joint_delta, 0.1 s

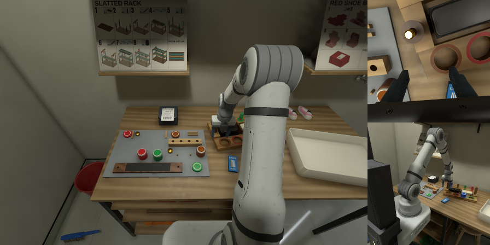R joints 5 33 108 0 39 -3, 572 -43 95, 0 0 -100, -2 -100 0, 66. Torso joints 498. Base. Head 0 44. Camera 6 150 733, 72 0 -69, 0 -100 0

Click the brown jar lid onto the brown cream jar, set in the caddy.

R441518468503514539500
